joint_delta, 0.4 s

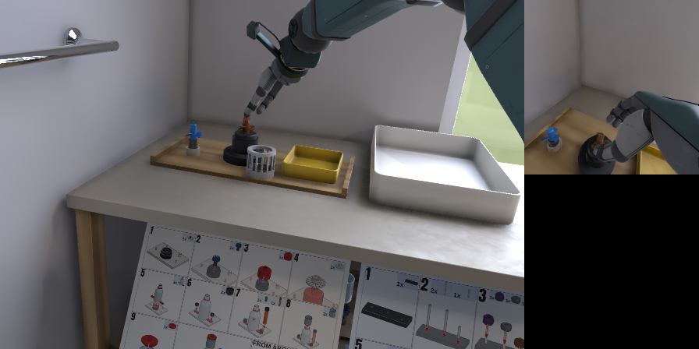R joints 30 41 70 22 45, 730 -352 125, 47 22 -85, 42 -91 0, 44, tips 15 16 125, 21 75 125, 4 75 126. Torso joints 470. Base. Camera 137 364 334, 57 -74 -36, -77 -64 8

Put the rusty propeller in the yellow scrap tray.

R494523502472499483t500510500i500492500m500493500
